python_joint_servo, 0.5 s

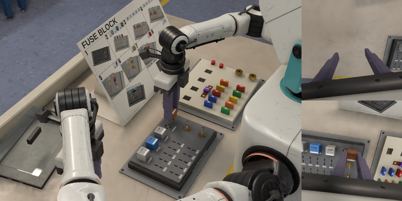R joints 85 24 -81 97 -94 98 66, 446 -70 57, 0 0 -100, 13 -99 0, 27. L joints 136 67 -125 113 -71 91 60, 391 335 146, 0 0 -100, 32 -95 0, 80. Torso joints 300. Base. Camera -100 726 953, 46 -59 -66, -79 -62 0
right.servo_j([1.479, 0.413, -1.416, 1.700, -1.640, 1.703, 1.147])
right.gripper.move(0.027)
left.servo_j([2.370, 1.165, -2.180, 1.978, -1.246, 1.587, 1.045])
left.gripper.move(0.080)
torso.move(0.300)
base.move(0.000, 0.000, 0.000)

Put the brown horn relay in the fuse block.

right.servo_j([1.475, 0.360, -1.421, 1.686, -1.646, 1.696, 1.184])
right.gripper.move(0.000)
left.servo_j([2.370, 1.166, -2.180, 1.978, -1.245, 1.586, 1.045])
